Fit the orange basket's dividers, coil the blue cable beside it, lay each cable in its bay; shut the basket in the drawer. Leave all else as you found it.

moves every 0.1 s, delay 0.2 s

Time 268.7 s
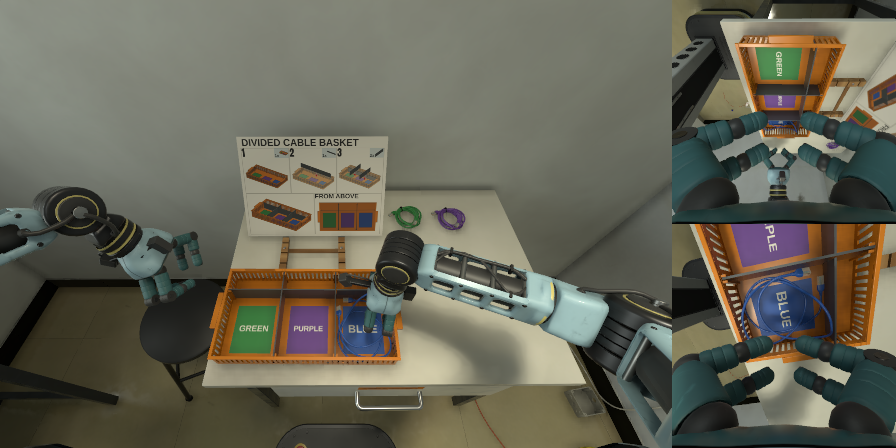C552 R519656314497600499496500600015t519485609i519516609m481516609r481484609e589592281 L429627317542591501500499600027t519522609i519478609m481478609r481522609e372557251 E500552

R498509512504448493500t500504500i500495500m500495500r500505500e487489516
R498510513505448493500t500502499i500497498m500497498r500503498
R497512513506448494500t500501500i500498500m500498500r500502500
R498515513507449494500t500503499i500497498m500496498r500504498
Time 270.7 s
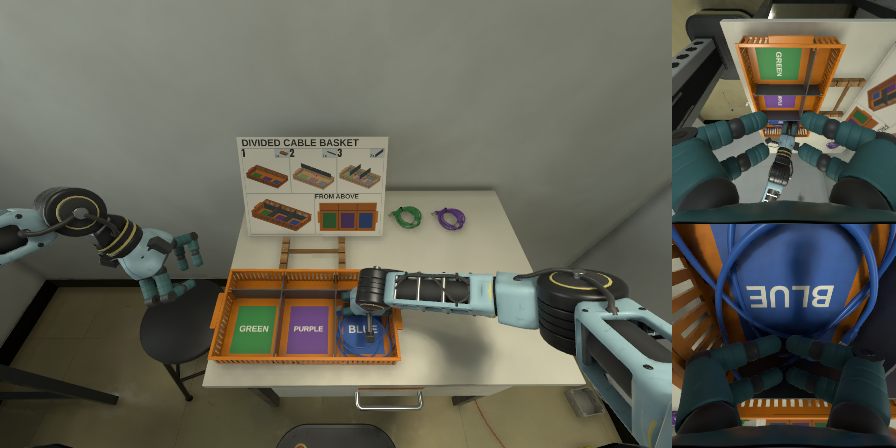C552 R516684326500597524400500500003t519490609i519510609m481509609r481491609e577593287 L429627317542591500500499600027t519522609i519478609m481478609r481522609e372557251 E500552

R501506499r500499500
R501500499
R501487498
R502472496500500501500
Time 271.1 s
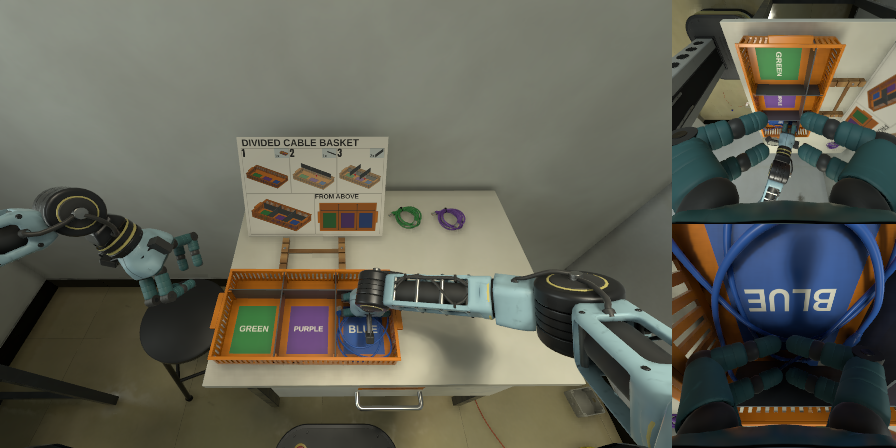C552 R516686326500597524400500500003t519490609i519510609m481509609r481491609e576593287 L429627317542591500500499600027t519522609i519478609m481478609r481522609e372557251 E500552

R503456493498504501500
R504447491496510501500e519479506 L501499499501501501500
R506443492493520501500 L499496500504509502500
R508445495490530501500 L497493500507518504500
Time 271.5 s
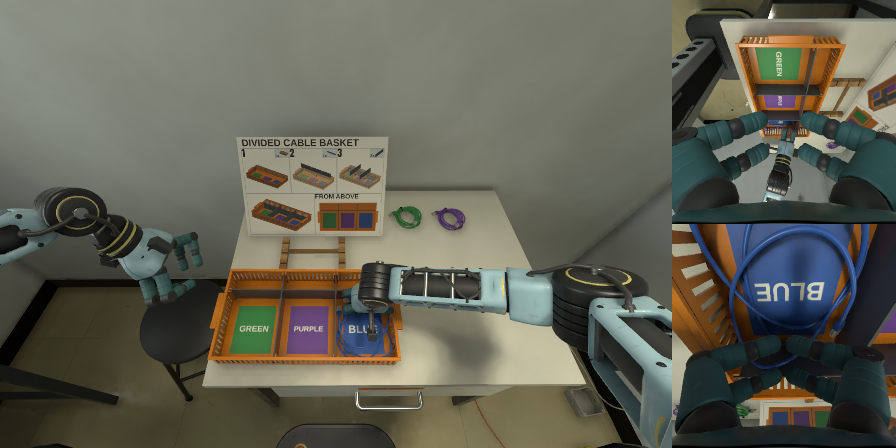C552 R517670324501598522400499508003t519490610i519510609m481509609r481490609e582589288 L429627317542591501501499600027t519522609i519478609m481478609r481522609e372557251 E500552

R511453499489540503500 L495490501512528507500
R512460501489546504500 L494488502515535509500
R514465503490550505500r500501500 L493487502517539511500
R514468503492551506500e511495497 L493486502517541511500
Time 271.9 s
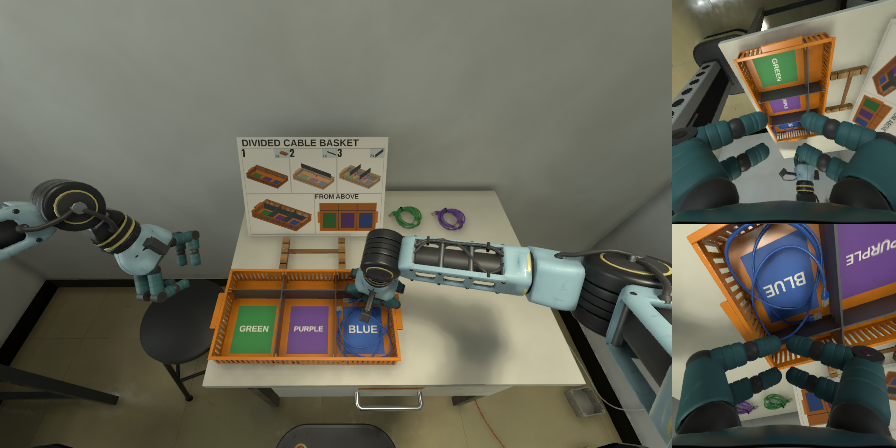C552 R520653323504600508415499553003t519490610i519510609m481509609r481490609e587584288 L427624317534594501536486592027t519522609i519478609m481478609r481522609e372556251 E500552

R514469504493552508500e514494495 L492486502517541511500
R514469504494552508500 L492486502517541511500
R515468505496552509500 L492486502517541511500
R516468505497551510500 L493487502517541511500
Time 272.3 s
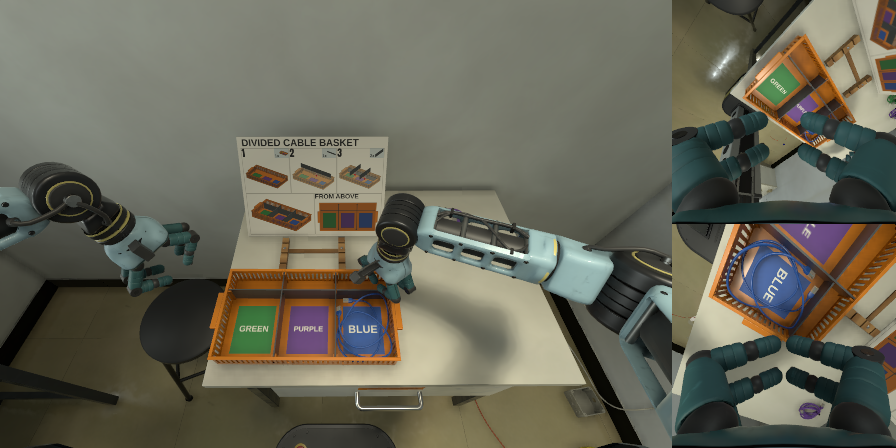C552 R525642325496600499464499593003t519490610i519510609m481509609r481491609e592582286 L423619319523597507578477558027t519522609i519478609m481478609r481522609e371555250 E500552

R517466507499551510500 L492486502515541511500
R517465508501551510500 L492486502512541512500
R518464509502551509500 L492486502509542514500
R518464510504551509500e520489486 L492487503507542516500
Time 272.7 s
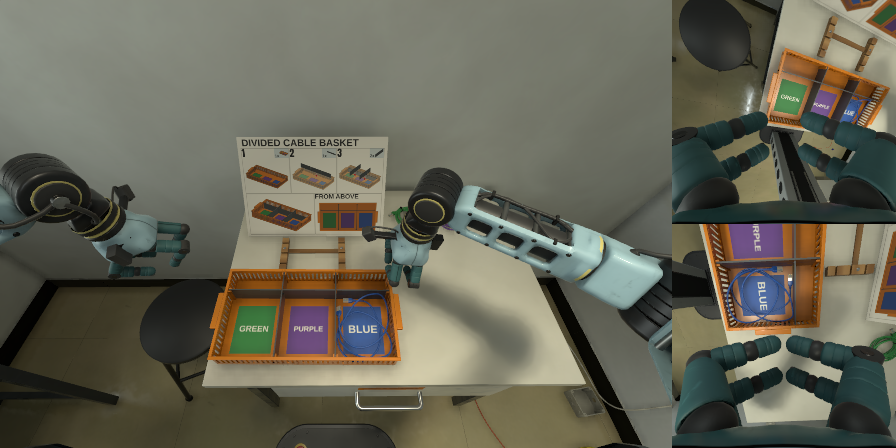C552 R530630328485599505527499596003t519490610i519510609m481509609r481491609e599580281 L420614320515598514598484507027t519522609i519478609m481478609r481522609e371554248 E500552

R519463511505551508500 L492487502506542517500
R519464511506550507500 L492487502506542517500
R517469510506543505500 L492486502506542517500
R513476507505533504500 L492487502506542517500
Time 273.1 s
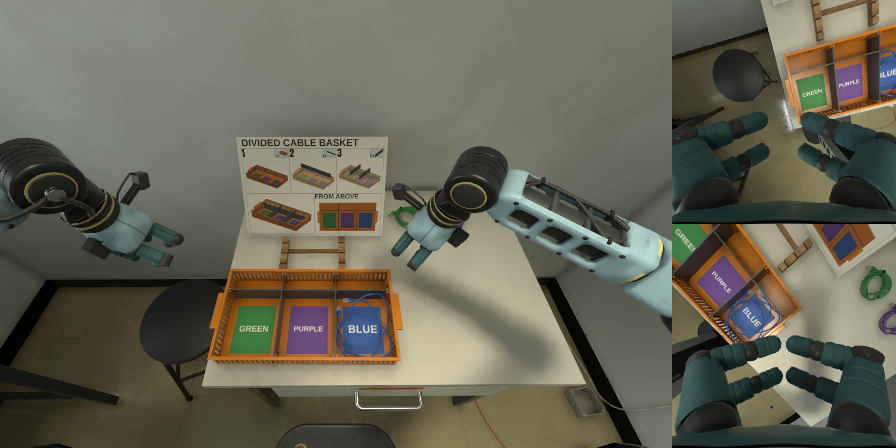C552 R537617332484596521578499562003t519490610i519510609m481509609r481491609e606576276 L416610321503598518590505456027t519522609i519478609m481478609r481522609e371553249 E500552

R508486505503519502500 L492487502506542517500
R504494502 L492488502506540517500
L493489502505534515500
L495491500503526511500
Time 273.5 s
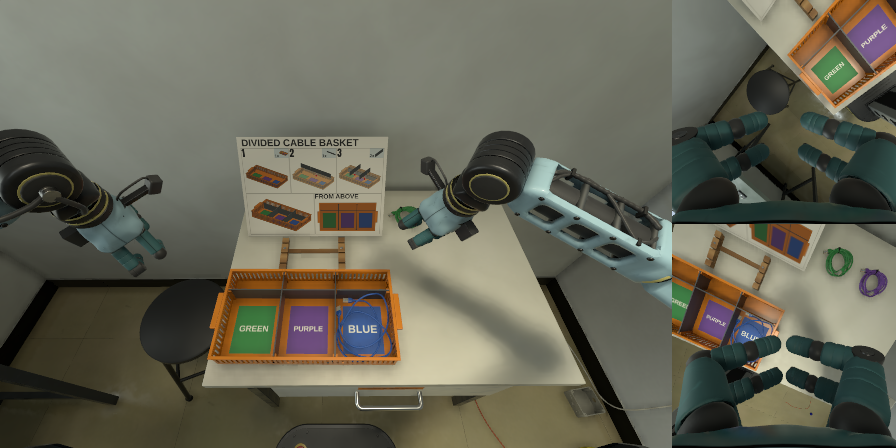C552 R539612335487595528590500543003t519490610i519510609m481509609r481491609e607575275 L413605323493596526554526420027t519522609i519478609m481478609r481522609e371553247 E500552

R500500498500500500500 L497495499502516507500
L499497499
hold
hold
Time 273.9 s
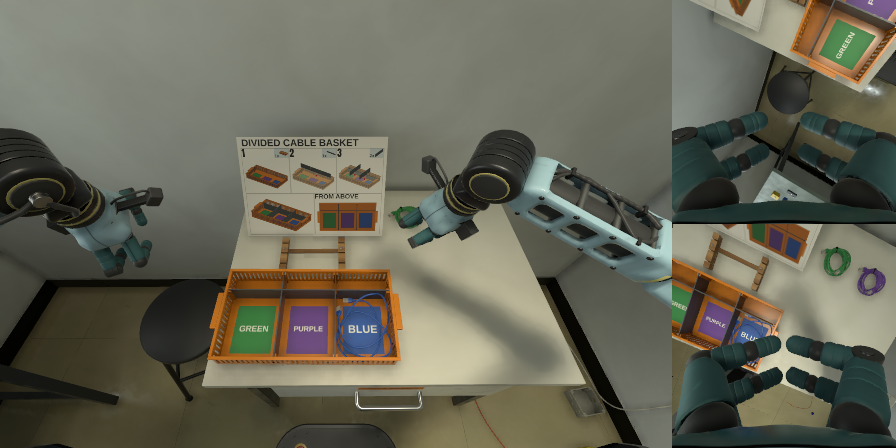C552 R539612335487595528590500543003t519490610i519510609m481509609r481491609e607575276 L412603323491595530535531412027t519522609i519478609m481478609r481522609e370552246 E500552

hold
Rt500498502i500502503m500502503r500498503
R501499499t500487513i500513514m500513514r500487514
Rt500468522i500534523m500534523r500466523
Rt500454519i500548519m500549519r500451520
Rt500460509i500544510m500544510r500455510
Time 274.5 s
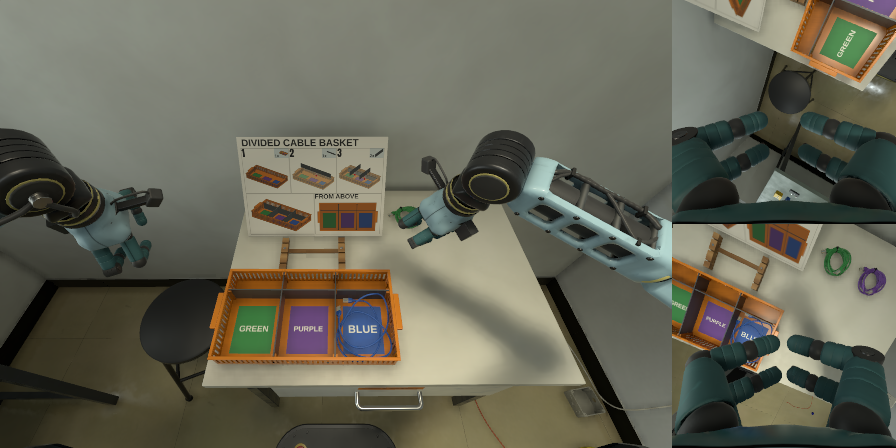C552 R539612334487595528590500543016t519483618i519515617m481515617r481485617e607575275 L412603323491595530535531412027t519522609i519478609m481478609r481522609e370552246 E500552

Rr500471501
Rt500488498i500515498m500515498r500485498
hold
Rm500503499r500497499
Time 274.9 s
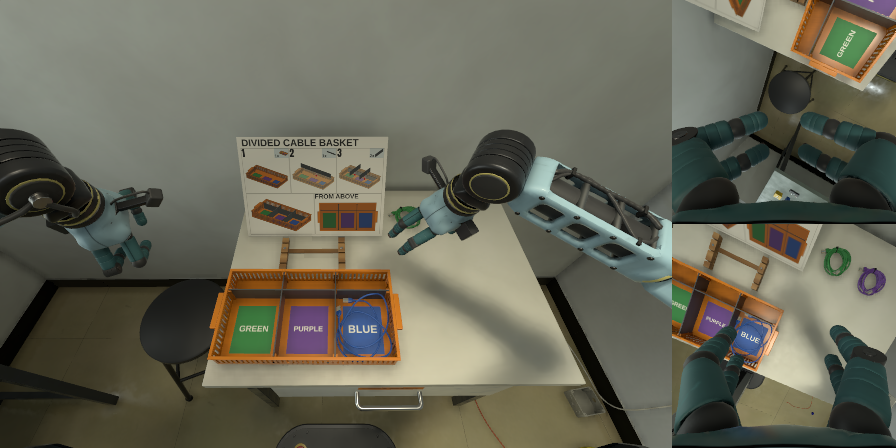C552 R539612335487595528590500543110t518437632i519563632m481563632r481437632e607575275 L412603323491595530535531412027t519522609i519478609m481478609r481522609e370552246 E500552

Lt500502503i500498503m500499503r500502503
Lt500511513i500489513m500489513r500511513
Lt500525520i500473521m500473521r500527521
Lt500537518i500464519m500464519r500535519
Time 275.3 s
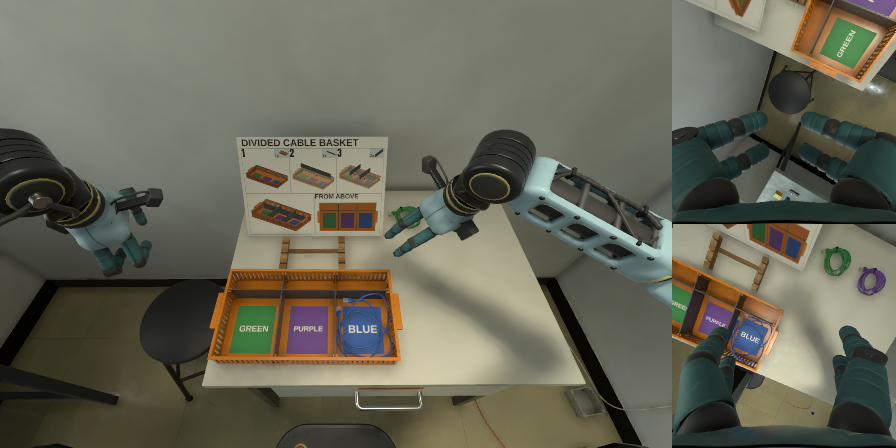C552 R539612335487595528590500543112t518434631i519566631m481566631r481434631e607575275 L412603323491595530535531412033t519525614i519476612m481475613r481525613e370552246 E500552

Lt500532509i500467511m500467511r500533511
Li500481504m500481504r500519504
Lt500508500i500489500m500489500r500511500
hold
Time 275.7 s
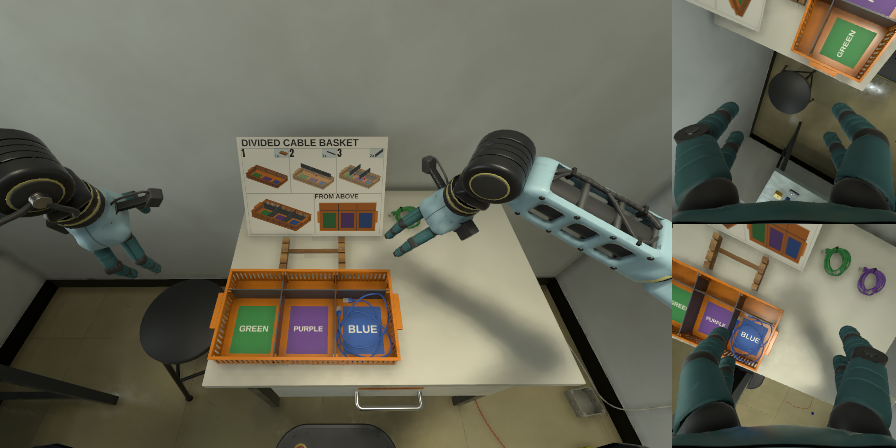C552 R539612335487595528590500543112t518434631i519566631m481566631r481434631e607575275 L412603323491595530535531412110t519564631i519438632m481437632r481563632e370552246 E500552

hold
R500501499 L500501499
R500505499e500504501 L500505499e500504501
R500511499e500510501 L501511499e500511501
R501517499e500518501 L501517499e500519501
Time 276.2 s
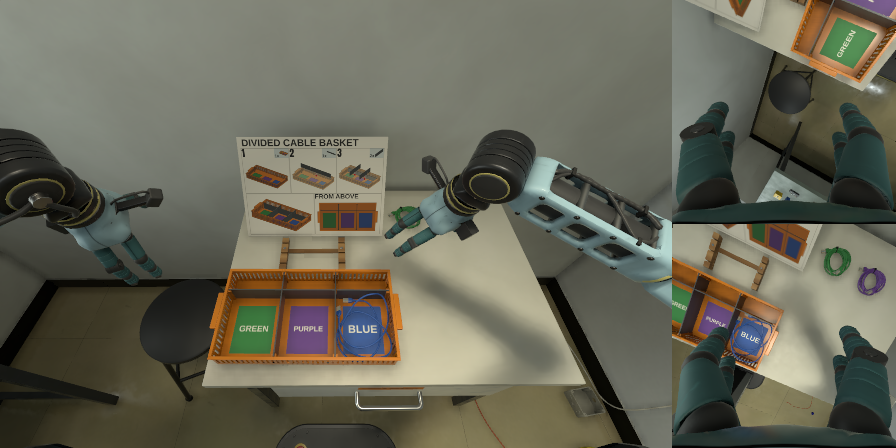C552 R539613335487595528590500543112t518434631i519566631m481566631r481434631e607575275 L412604323491595530535531412112t519566631i519434631m481433631r481566631e370552246 E500552

R501523499e500524500 L501523499e500524501
R501529499e500527500 L500529499e500526501
R500531499e500528499 L500531499e500527501
R500529499e500527500 L500528499e500526501
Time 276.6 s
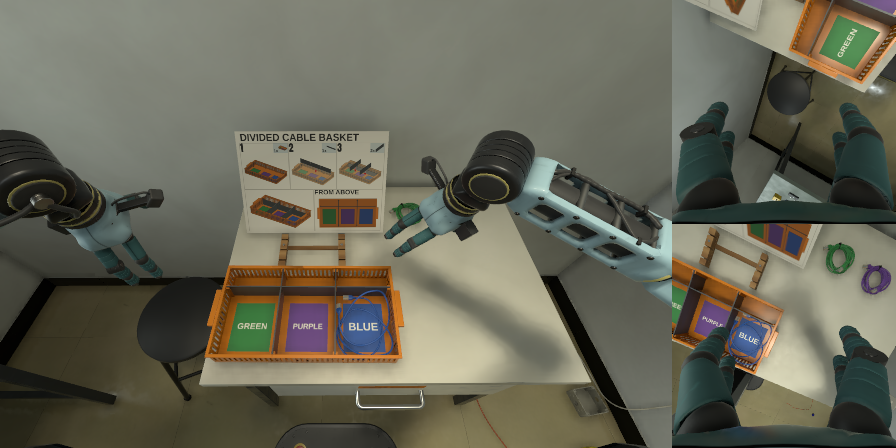C552 R539613335487595528590500543112t518434631i519566631m481566631r481434631e607575275 L412604323491595530535531412112t519566631i519434631m481433631r481566631e370552246 E500552

R500526499e499526500 L500526499e500526501
R501525499e500525500 L501524499e500525501
R501523499e500525500 L501523499e500525501
R501524499e500525500 L501523499e500525501
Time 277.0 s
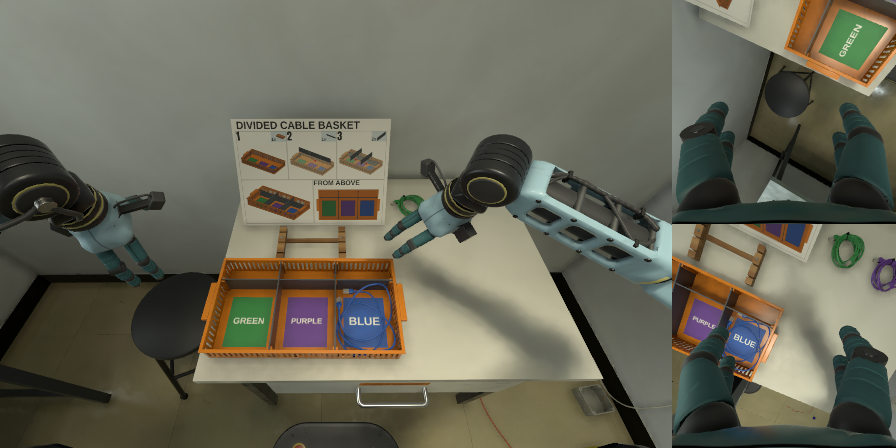C552 R539614335487595528590500543112t518434631i519566631m481566631r481434631e607576275 L412605323491595530535531412112t519566631i519434631m481433631r481566631e370553246 E500552

R500524499e500525500 L500525499e500525501
R500524499e500524501 L500524499e500524501
R500524499e500525501 L500524499e500525501
R500525499e500526500 L501524499e500526501
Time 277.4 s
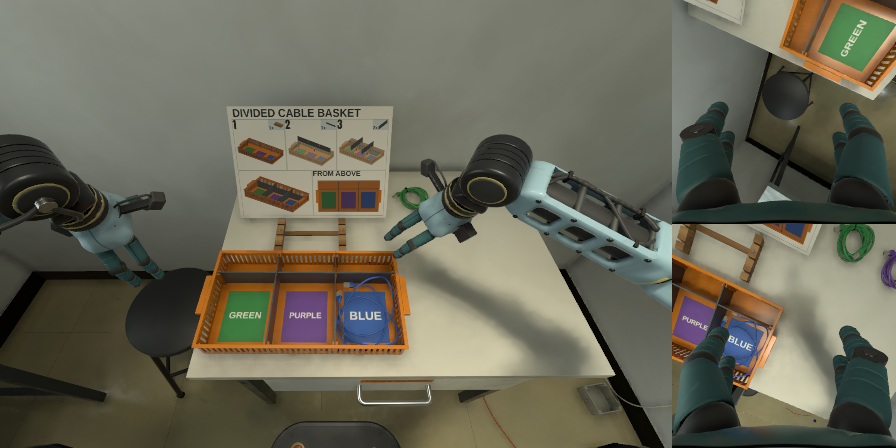C552 R539614335487595528590500543112t518434631i519566631m481566631r481434631e607576275 L412605323491595530535531412112t519566631i519434631m481433631r481566631e370553246 E500552

R501525498e500526500 L501525498e500526501
R501524499e500526500 L501524498e500526501
R501524499e500526500 L500524499e500526501
R500525499e499526501 L500525499e500526501
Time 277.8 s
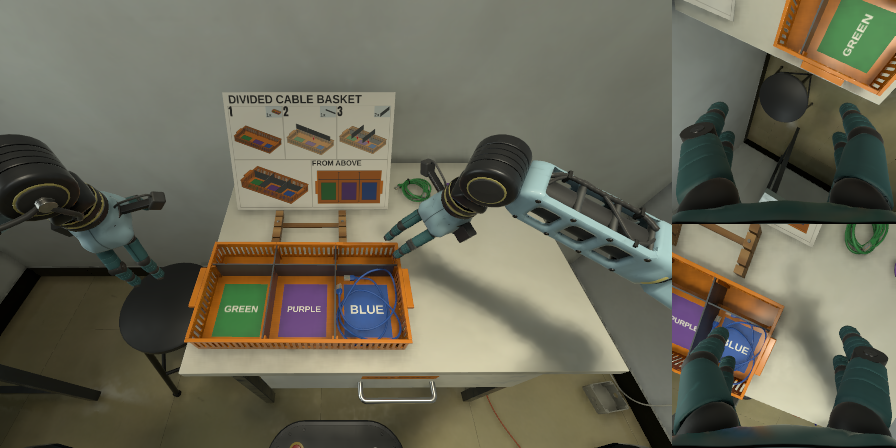C552 R539614335487595528590500543112t518434631i519566631m481566631r481434631e608575275 L412605323491595530535531412112t519566631i519434631m481433631r481566631e370552246 E500552

R500524499e499525501 L500524499e500525501
R500521499e500524501 L500520499e500524501
R500515499e500520502 L500514499e500521501
L500508499
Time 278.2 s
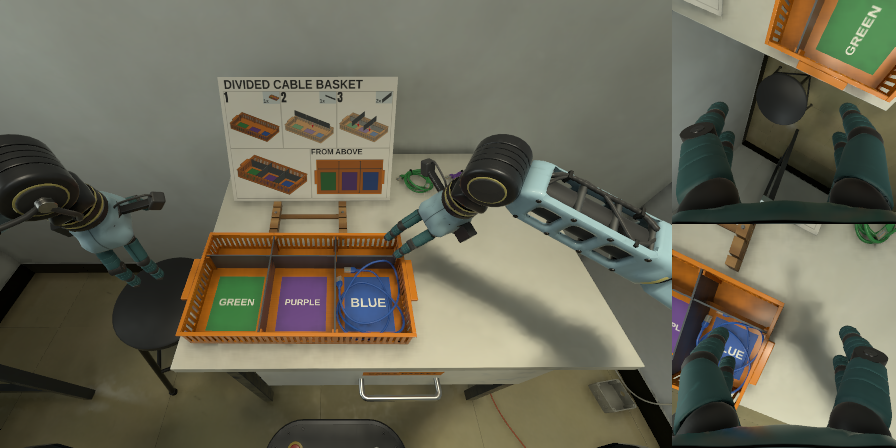C552 R539614335487595528590500543112t518434631i519566631m481566631r481434631e607575275 L412605323491595530535531412112t519566631i519434631m481433631r481566631e370552246 E500552

L501503499
hold
hold
hold
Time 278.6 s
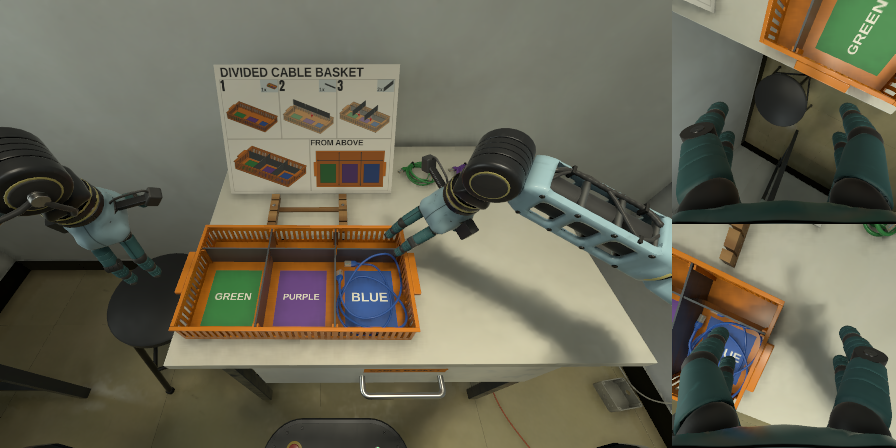C552 R539612335487595528590500543112t518434631i519566631m481566631r481434631e607574276 L412603323491595530535531412112t519566631i519434631m481433631r481566631e370552246 E500552

B501499503
R501500499 B503496515
B506490532
B510486548
B512484556
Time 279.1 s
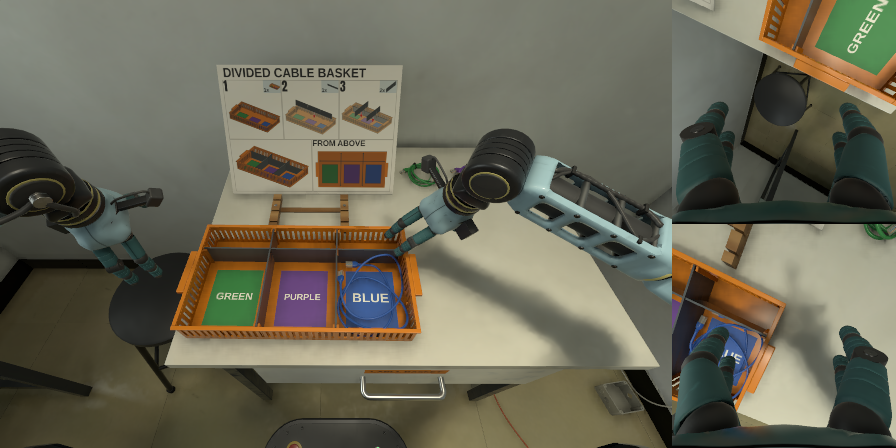C552 R539612335487595528590500543112t518434631i519566631m481566631r481434631e608574278 L412603323491595530535531412112t519566631i519434631m481433631r481566631e371552244 E500552

B512483557
B510485550
B507490536
B504495517
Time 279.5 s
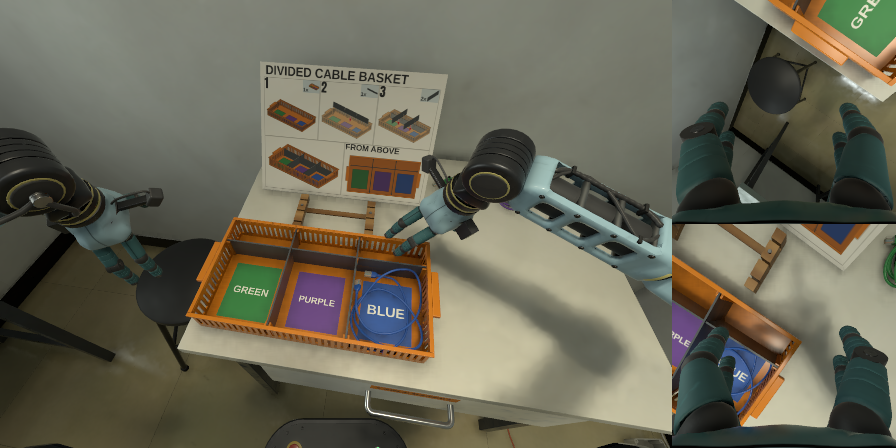C552 R539612334487595528590500543112t518434631i519566631m481566631r481434631e607574275 L412603323491595530535531412112t519566631i519434631m481433631r481566631e370552245 E500552

hold
hold
hold
hold
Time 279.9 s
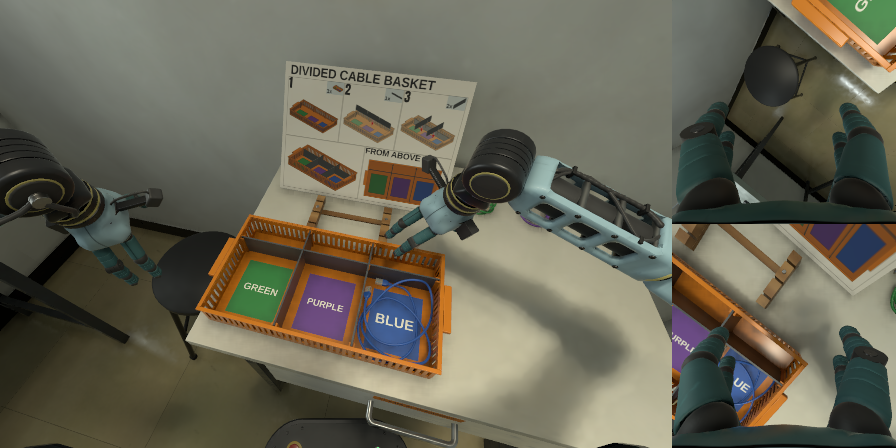C552 R539612334487595528590500543112t518434631i519566631m481566631r481434631e608574276 L412603323491595530535531412112t519566631i519434631m481433631r481566631e370552246 E500552

R514500500501504500500t500503500i500496500m500496500r500504500
R529500500502508501500t500505500i500495500m500495500r500505500
R546499500504512501500t500505500i500495500r500505500
R556500500505515502500m500497500
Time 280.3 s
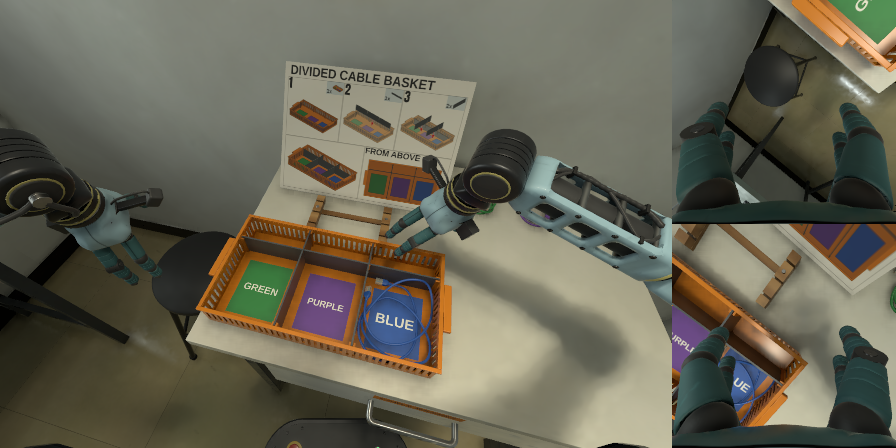C552 R543612335488595529592500539110t518437631i519563631m481563631r481437631e610573273 L412603323491595530535531412112t519566631i519434631m481433631r481566631e371552246 E500552

R562500501506517501500t500505501i500492502m500492502r500508502
R563500505505517501500t500501500i500498500m500498500r500502500
R557500516504515501500t500506501i500492502m500492502r500508502
R549500530504512501500t500499500i500502499m500502499r500498499
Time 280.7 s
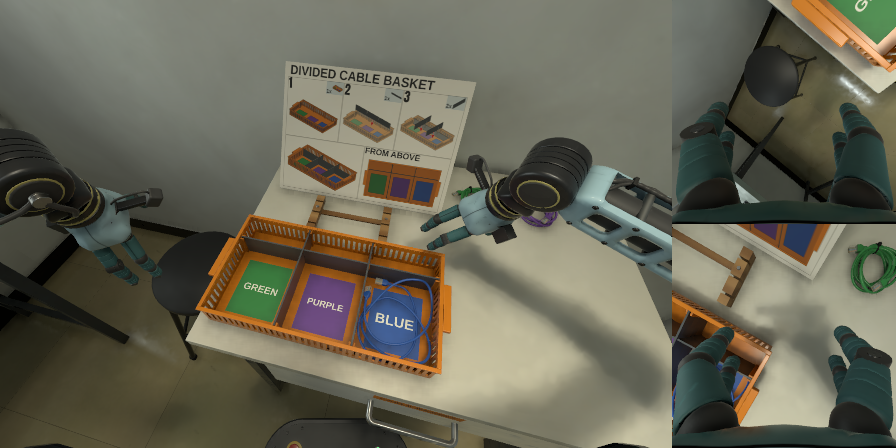C552 R561612336492593536597500523100t518442631i519558632m481558632r481442632e619566259 L412603323491595530535531412112t519566631i519434631m481433631r481566631e370552246 E500552

R537501544m500502499r500498499
R526502555
R518502560e478517540
R515502562e473513545
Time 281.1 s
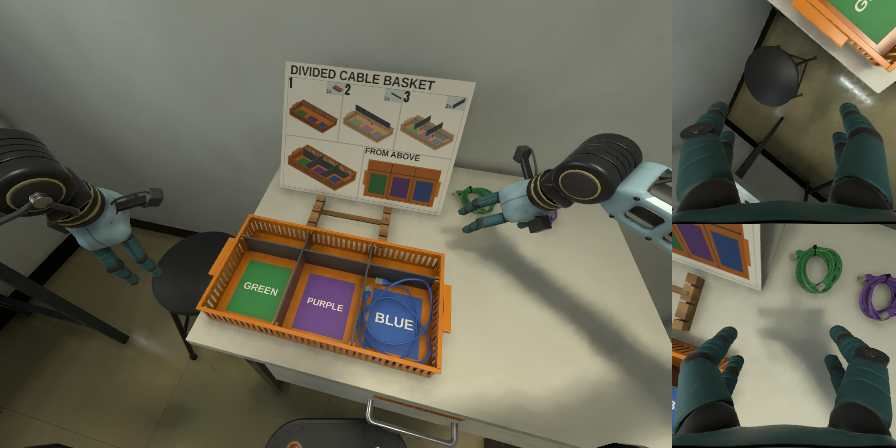C552 R578612348495591541599501510100t518442632i519558632m481558632r481442632e618567261 L412603323491595530535531412112t519566631i519434631m481433631r481566631e370552246 E500552

R514501562501501499500
R513501560
R511501550
R508501538
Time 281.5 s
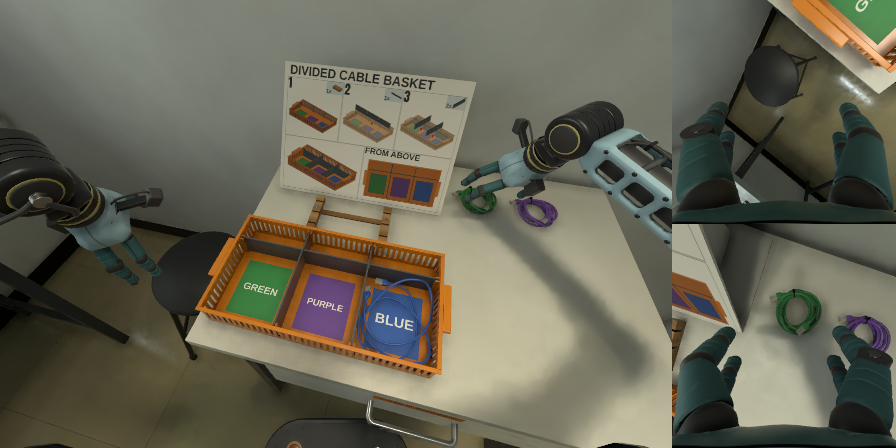C552 R584613370495592540600501509101t518441632i519559631m481559631r481441631e608571277 L412603323491595530535531412112t519566631i519434631m481433631r481566631e370552246 E500552

R504500522
hold
hold
hold
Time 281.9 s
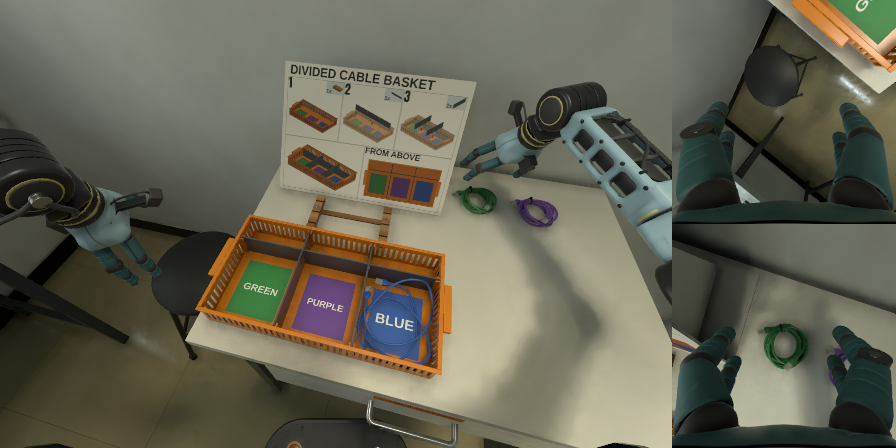C552 R587614382496592540600501509101t518441632i519559631m481559631r481441631e601571284 L412603323491595530535531412112t519566631i519434631m481433631r481566631e370552245 E500552

hold
hold
hold
R499499499
R498499499
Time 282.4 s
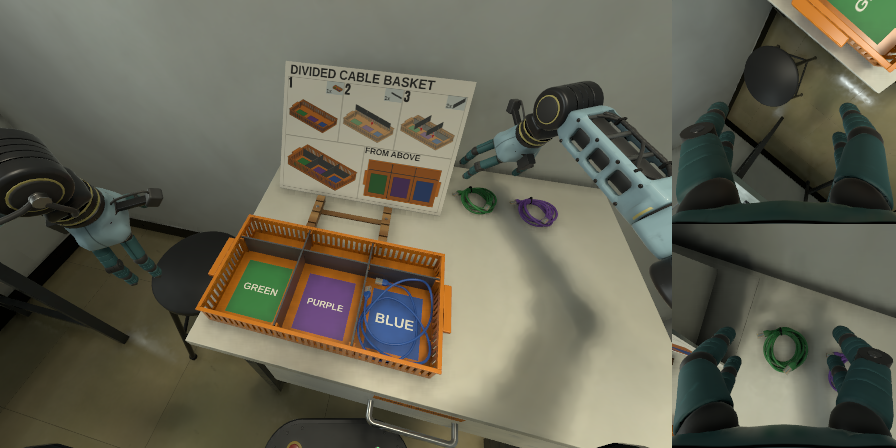C552 R587614383496591541600500509101t518441632i519559631m481559631r481441631e601571285 L412603323491595530535531412112t519566631i519434631m481433631r481566631e370552246 E500552

hold
hold
hold
R503519501
